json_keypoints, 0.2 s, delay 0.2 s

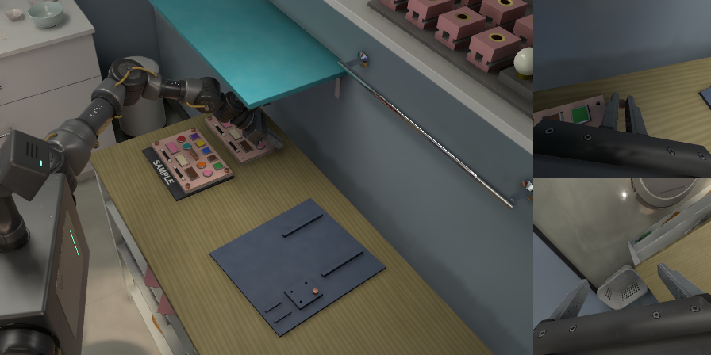R 416 -451 257, 0 0 -100, 0 100 0, 110. L 663 613 56, 72 -7 -68, -9 -100 1, 12. Base. Camera 421 -803 1289, 10 71 -69, 99 -14 0
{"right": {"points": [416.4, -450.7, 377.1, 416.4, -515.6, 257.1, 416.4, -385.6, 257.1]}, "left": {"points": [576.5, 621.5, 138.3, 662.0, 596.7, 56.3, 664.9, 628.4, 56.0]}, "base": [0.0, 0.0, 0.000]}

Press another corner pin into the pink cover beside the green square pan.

{"right": {"points": [416.5, -451.0, 376.9, 416.5, -516.0, 256.9, 416.6, -386.0, 256.9]}, "left": {"points": [580.1, 661.4, 132.6, 665.7, 641.3, 50.3, 668.0, 661.1, 50.2]}, "base": [0.1, 0.0, 0.000]}
